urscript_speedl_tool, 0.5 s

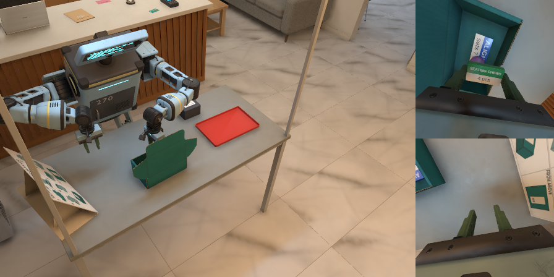R -513 1174 1119, 1 100 0, -83 1 -56, 40. L -218 1216 1179, -1 100 0, -68 0 73, 73. Base. Camera 2178, 3 70 72, 100 -4 0

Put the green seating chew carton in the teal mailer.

speedl(in_tool([0.000, 0.000, 0.000, 0.00, 0.00, 0.00]), a=5) # right
rq_move(161) # right
speedl(in_tool([0.065, -0.004, 0.018, -0.01, 0.00, 0.14]), a=5) # left
rq_move(93) # left
set_base([0.000, 0.000, 0.000])
